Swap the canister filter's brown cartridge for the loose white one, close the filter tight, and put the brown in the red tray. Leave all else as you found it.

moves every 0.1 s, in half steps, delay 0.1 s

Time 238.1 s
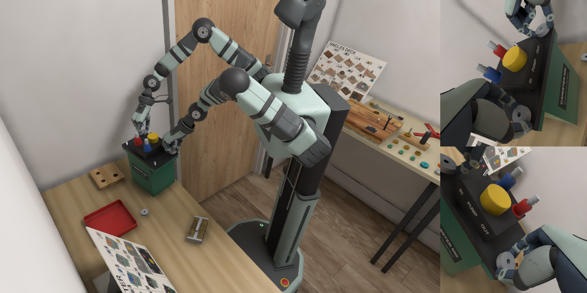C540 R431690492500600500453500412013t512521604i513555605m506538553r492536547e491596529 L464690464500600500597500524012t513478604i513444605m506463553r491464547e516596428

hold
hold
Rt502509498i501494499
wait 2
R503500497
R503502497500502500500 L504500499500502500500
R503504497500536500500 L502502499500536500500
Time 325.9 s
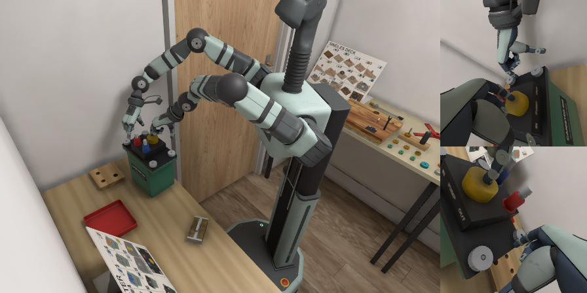C540 R423691489500600500462500408067t509478598i511578606m506537562r492534555e486604525 L453679472495600501600505493045t512500605i512422605m506463562r491466555e514597422

R491502461
R473502475
R461502492
R460502511 Li502515502
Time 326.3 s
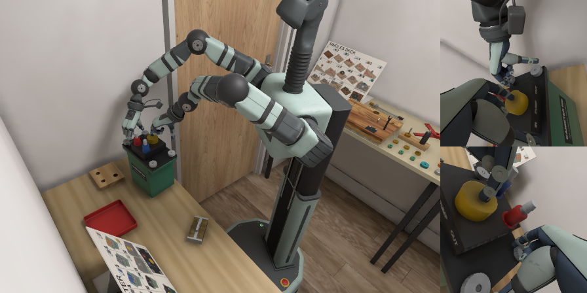C540 R423691482500600500463500407066t509478598i514576606m506537562r492534555e485605521 L453679472495600502600505493045t512500605i512421605m506463562r491466555e514598422

R468500529 Li502515502
R488500538
R506502541
R525502531
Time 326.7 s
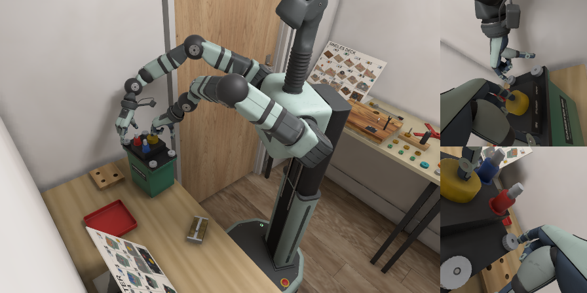C540 R417691485500600500463500407070t509478598i512584604m506537562r492534555e483609523 L453679472495600502600505492045t512500605i513422606m506463562r491466555e514597422

R539500516 Li502513500
R541500492
R537502468 Li503512500
R513502458
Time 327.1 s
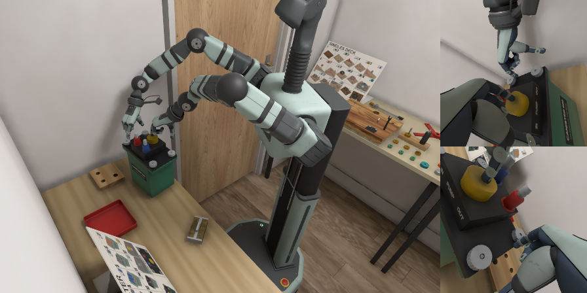C540 R423691489500600500461500408067t509478598i510577605m506537562r492534555e486604525 L453679473495600501600505493044t512500605i512422606m506463562r491466555e514597422

R489502462
R473502477
R464502495
R462502513
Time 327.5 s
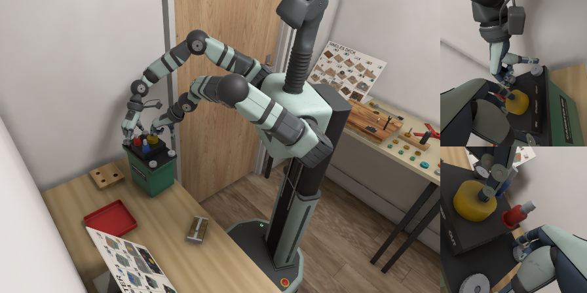C540 R423691482500600500463500407067t509478598i514577606m506537562r492534555e485605521 L453679472495600502600505493045t512500605i513421605m506463562r491466555e514598422

R468502529
R488500538
R509500539 Li501514501
R527502532
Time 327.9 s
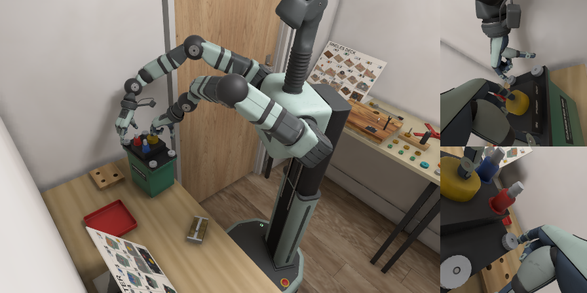C540 R417691485500600500463500407070t509478598i512584605m506537562r492534555e483610523 L453679472495600502600505493045t512500605i513422605m506463562r491466555e514597422

R541502517
R541500492
R531500469
R510500461
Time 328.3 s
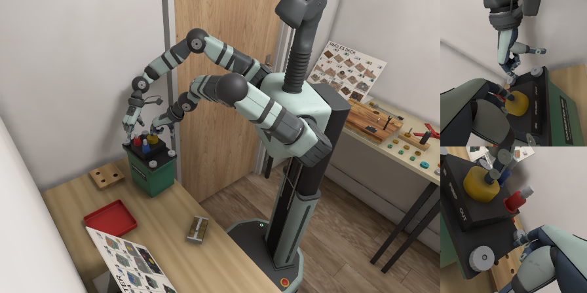C540 R423691489500600500462500407067t509478598i512578606m506537562r492534555e485604524 L453679472495600501600505493045t512500605i512421605m506463562r491466555e514597422

R489502460
R469502467
R458502477
R470500488
